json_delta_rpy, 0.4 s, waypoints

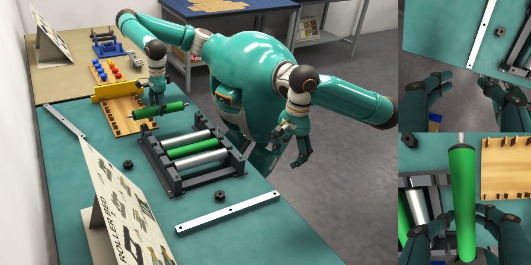R 414 -95 126, 0 0 -100, -26 -97 0, 31, tips 0 -24 144, 12 24 146, -12 24 146. L 344 437 191, 1 0 -100, 0 -100 0, 46, tips 0 33 146, 12 -30 147, -12 -30 147. Base. Camera 1018 825 765, -55 -62 -56, -76 65 2

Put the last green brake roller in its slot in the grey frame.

{"right": {"position": {"x": -32.5, "y": 68.1, "z": -17.8}, "rotation": {"roll": 0.2, "pitch": 0.1, "yaw": 0.0}, "grip": 0.13, "thumb": {"thumb_x": 0.0, "thumb_y": 29.3, "thumb_z": -14.2}, "index": {"index_x": 0.0, "index_y": -23.6, "index_z": -8.7}, "middle": {"middle_x": 0.0, "middle_y": -23.6, "middle_z": -8.7}}, "left": {"position": {"x": -0.2, "y": 0.1, "z": 0.1}, "rotation": {"roll": -0.1, "pitch": 0.0, "yaw": 0.0}, "thumb": {"thumb_x": 0.0, "thumb_y": 0.0, "thumb_z": 0.1}, "index": {"index_x": 0.0, "index_y": -0.4, "index_z": 0.1}, "middle": {"middle_x": 0.0, "middle_y": -0.4, "middle_z": 0.1}}, "base": {"forward": 0.2, "left": -0.1, "turn_left": 0.0}}
